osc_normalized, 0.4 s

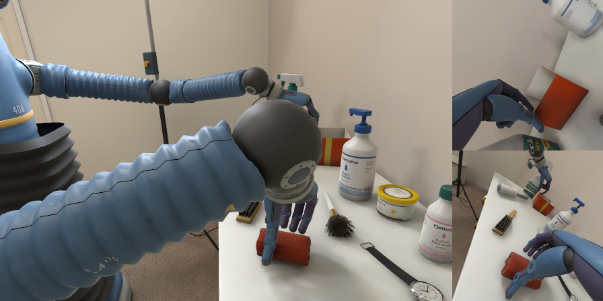R 757 -579 37, -5 12 -99, 70 72 5, 75, tips 15 -3 142, 23 87 142, 6 87 142, -10 87 137. L 1029 -133 93, 43 12 -90, -79 52 -31, 15, tips 16 -20 144, 15 -64 142, 6 -36 80, -8 -32 71. Camera 623 -909 318, 15 93 -33, 98 -18 -5

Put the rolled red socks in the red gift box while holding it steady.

[-0.001, 0.000, -0.044, 0.000, 0.000, 0.000, -0.24, 0.000, 0.014, 0.002, 0.007, -0.010, 0.000, 0.000, -0.010, 0.000, 0.001, -0.004, 0.000, 0.003, 0.008, -0.036, 0.000, 0.000, 0.000, 0.80, 0.000, -0.008, 0.001, 0.001, -0.004, 0.001, -0.001, -0.001, -0.002, 0.000, 0.008, 0.002]
